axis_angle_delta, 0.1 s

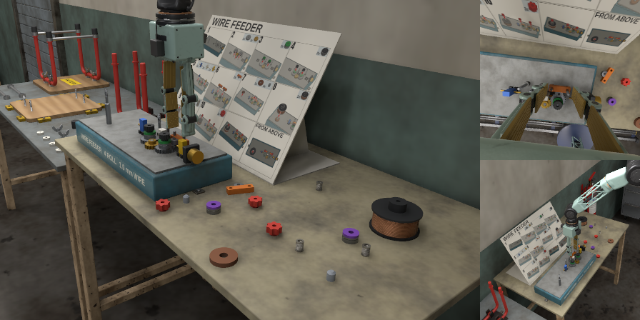R 865 312 956, 0 0 -100, -2 -100 0, 68. Base. Camera 308 -644 1308, 57 73 -38, 79 -61 1

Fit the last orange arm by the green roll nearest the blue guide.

position: 0.6 -1.4 3.8; rotation: 0.00 0.00 -1.00 5.8
base: 0.0 0.0 0.0
